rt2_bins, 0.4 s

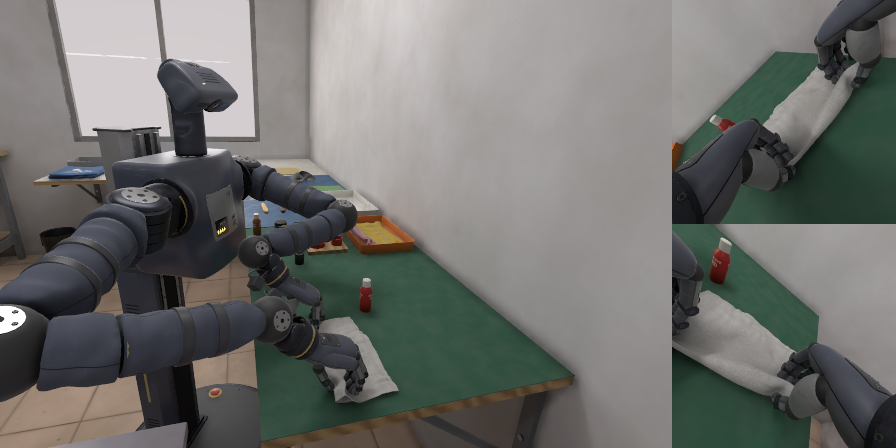R 460 -233 18, 10 10 -99, 85 50 14, 18, tips 15 30 124, 21 65 125, 4 61 125, -12 63 121, -28 63 109. L 355 -90 16, 6 -2 -100, -98 -22 -5, 6, tips 15 -35 125, 21 -56 126, 4 -56 126, -13 -56 122, -27 -57 109. Base. Camera 542 -766 522, -17 93 -33, 98 19 3

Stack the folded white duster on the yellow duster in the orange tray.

0 128 128 128 128 128 128 238 128 132 128 128 126 129 128 123 128 128 124 128 128 123 128 128 128 128 128 128 128 255 128 121 128 128 133 127 128 132 128 128 133 128 127 133 128 128 128 128
